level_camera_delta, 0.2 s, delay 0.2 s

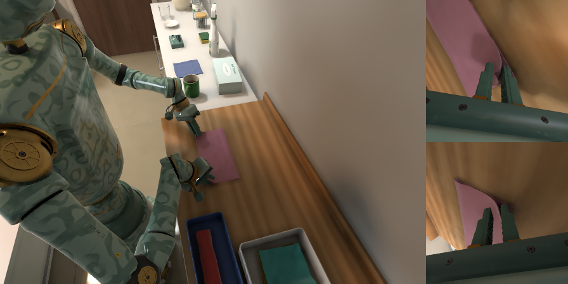R -21 743 453, 46 82 33, -67 57 -48, 14. L -73 744 676, 43 82 -37, -63 57 54, 13. Base. Camera 767, -1 77 64, 100 1 0

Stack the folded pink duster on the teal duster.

R491498493500500500503 L493498505500500500503 B500500500
